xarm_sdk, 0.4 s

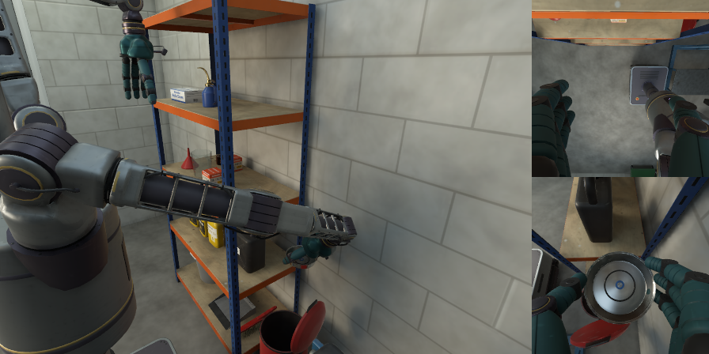R 871 -119 760, 8 67 -74, 100 -6 6, 141, tips 0 -85 232, 37 62 235, 0 84 234, -37 73 235. L 417 426 1448, 0 0 -100, 0 -100 0, 202, tips 0 120 232, 37 -117 234, 0 -117 234, -37 -117 234. Camera 72 -907 1576, 56 74 -37, 80 -60 0
right.set_servo_cartesian([871.0, -119.0, 760.1, 175.6, -42.3, 89.7])
right.set_gripper_position(594)
right.move_thumb(0.0, -85.2, 231.9)
right.move_index(36.8, 61.6, 234.6)
right.move_middle(0.0, 84.0, 234.3)
right.move_ring(-36.8, 72.7, 234.6)
left.set_servo_cartesian([417.3, 426.1, 1448.2, 179.9, 0.1, 0.0])
left.set_gripper_position(850)
left.move_thumb(0.0, 119.6, 231.8)
left.move_index(36.8, -116.9, 234.5)
left.move_middle(0.0, -116.9, 234.5)
left.move_ring(-36.8, -116.9, 234.5)

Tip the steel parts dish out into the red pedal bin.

right.set_servo_cartesian([871.0, -119.3, 722.2, 175.5, -42.3, 89.7])
right.set_gripper_position(531)
right.move_thumb(0.0, -64.5, 232.2)
right.move_index(36.9, 61.3, 234.6)
right.move_middle(0.0, 66.4, 234.8)
right.move_ring(-36.9, 55.9, 234.0)
left.set_servo_cartesian([417.4, 425.9, 1409.5, 179.9, 0.1, 0.0])
